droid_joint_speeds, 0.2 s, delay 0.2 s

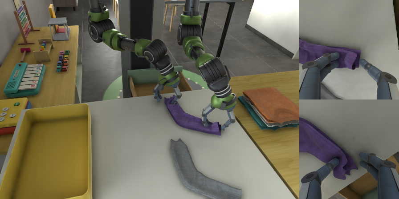R joints -44 0 100 13 -61 158, 403 107 807, 1 0 -100, -45 -89 0, 49, tips 0 -34 146, 12 32 147, -12 33 147. L joints 2 5 94 -34 -78 -110, 558 288 807, 9 -6 -99, 37 93 -2, 49, tips 0 34 146, 12 -32 147, -12 -32 147. Torso joints 644. Base. Camera 1128 -34 1416, -76 7 -64, 5 100 4

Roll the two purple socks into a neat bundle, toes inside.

[0.47, -0.05, 0.34, 0.34, -0.44, -0.34, 0.60, 0.000, 0.000, 0.000, 0.000, 0.000, 0.000, 0.000, 0.000, 0.000, -0.16, -0.26, 0.41, 0.07, 0.11, -0.43, 0.60, 0.000, 0.000, 0.000, 0.000, 0.000, 0.000, 0.000, 0.000, 0.000, 0.000, 0.000, 0.000, 0.00]
